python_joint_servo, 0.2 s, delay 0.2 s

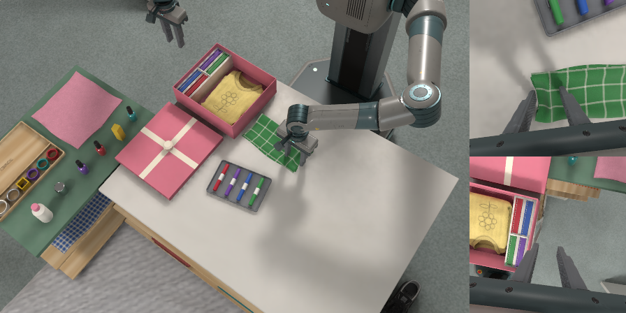R joints 116 61 -102 100 -76 98 -143, 566 -419 198, 0 0 -100, 3 -100 0, 39. L joints 99 28 -109 94 98 -74 62, 637 128 13, 0 -2 -100, -4 -100 2, 50. Torso joints 591. Base. Camera 1302 512 1527, -32 -33 -89, -59 80 -8
right.servo_j([2.021, 1.073, -1.776, 1.754, -1.332, 1.718, -2.493])
right.gripper.move(0.039)
left.servo_j([1.732, 0.487, -1.905, 1.643, 1.703, -1.283, 1.078])
left.gripper.move(0.050)
torso.move(0.591)
base.move(0.000, 0.000, 0.000)

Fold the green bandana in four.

left.servo_j([1.730, 0.479, -1.904, 1.641, 1.699, -1.282, 1.084])
left.gripper.move(0.042)
